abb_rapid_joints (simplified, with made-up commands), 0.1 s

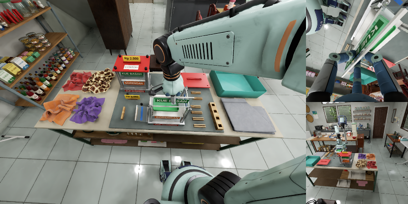R joints -29 -1 113 -14 68 36, 326 130 1105, -1 -20 -98, 100 -1 -1, 0, tips 0 -10 145, 5 4 145, -5 4 145. Torso joints 270. Base. Camera 43 213 1507, 55 3 -84, 5 -100 0
MoveAbsJ [-29.3,-1.2,112.6,-14.5,68.4,35.7], v10, fine, tool0;
g_MoveTo 0.0;
Set_thumb [0.0,-9.8,145.5];
Set_index [4.9,3.8,145.1];
Set_middle [-5.0,3.9,144.8];
Set_torso [270.3];
Set_base [0.0,0.0,0.0];

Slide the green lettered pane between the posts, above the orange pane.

MoveAbsJ [-29.2,-0.6,113.6,-14.6,66.7,36.0], v80, fine, tool0;
g_MoveTo 17.2;
Set_thumb [0.0,10.0,133.5];
Set_index [-17.5,-10.9,125.7];
Set_middle [17.0,-10.0,126.7];
Set_base [-0.1,0.1,0.0];
